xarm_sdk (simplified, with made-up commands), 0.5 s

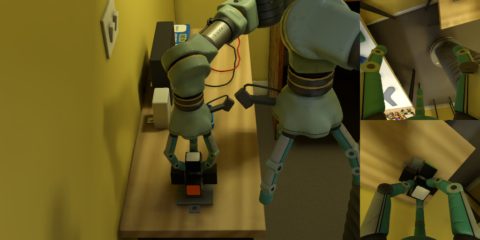R 621 -64 96, 0 2 -100, 28 96 2, 31, tips 0 -21 145, 22 11 145, -21 12 145. L 512 230 305, 0 0 -100, 0 -100 0, 142, tips 0 82 147, 71 -41 147, -71 -41 147. Camera 783 786 862, -13 -79 -60, -97 21 -7
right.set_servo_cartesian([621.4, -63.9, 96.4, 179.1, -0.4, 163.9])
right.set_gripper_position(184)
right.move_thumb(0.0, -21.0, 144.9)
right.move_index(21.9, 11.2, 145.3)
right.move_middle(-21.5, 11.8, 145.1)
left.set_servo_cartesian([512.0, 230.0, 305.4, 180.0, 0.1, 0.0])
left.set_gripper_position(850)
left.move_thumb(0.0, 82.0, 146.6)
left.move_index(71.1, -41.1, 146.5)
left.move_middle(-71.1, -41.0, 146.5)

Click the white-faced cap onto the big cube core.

right.set_servo_cartesian([620.6, -64.0, 130.4, 179.0, -0.4, 164.0])
right.set_gripper_position(288)
right.move_thumb(0.0, -33.2, 145.3)
right.move_index(30.2, 16.3, 145.9)
right.move_middle(-30.5, 16.9, 145.6)
left.set_servo_cartesian([511.8, 229.8, 305.4, 180.0, 0.1, 0.0])
